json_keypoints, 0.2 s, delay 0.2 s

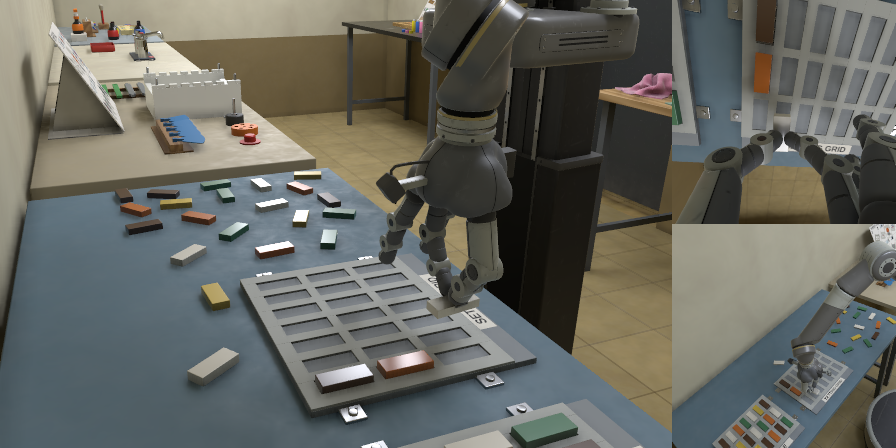R 466 437 83, -5 -8 -100, -4 -100 8, 1, tips 0 -14 176, 30 98 175, 0 10 178, -30 98 175. Base. Camera 900 965 419, -44 -82 -37, -88 47 0
{"arm": {"points": [471.2, 446.5, 202.4, 466.1, 447.8, 82.0, 465.2, 427.0, 83.6], "thumb": [0.0, -14.0, 175.9], "index": [30.3, 98.3, 175.3], "middle": [0.0, 10.2, 178.4], "ring": [-30.3, 98.3, 175.3]}, "base": [0.0, 0.0, 0.000]}

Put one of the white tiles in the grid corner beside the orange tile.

{"arm": {"points": [481.1, 481.6, 182.4, 476.6, 482.5, 62.1, 474.2, 462.7, 63.7], "thumb": [0.0, -6.0, 172.9], "index": [30.3, 98.2, 175.4], "middle": [0.0, -2.5, 173.4], "ring": [-30.3, 98.2, 175.4]}, "base": [0.1, 0.0, 0.000]}
